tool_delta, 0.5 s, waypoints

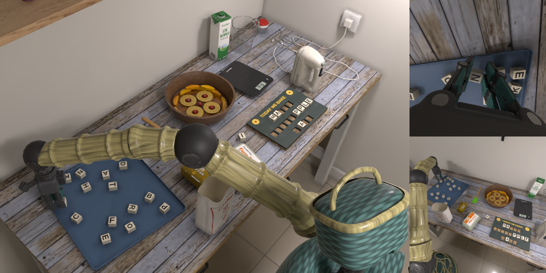R -444 1164 763, 0 100 0, -26 0 97, 27. Base. Camera 1217, 3 74 68, 100 -4 0

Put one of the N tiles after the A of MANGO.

R411526454501500526473 B500500500
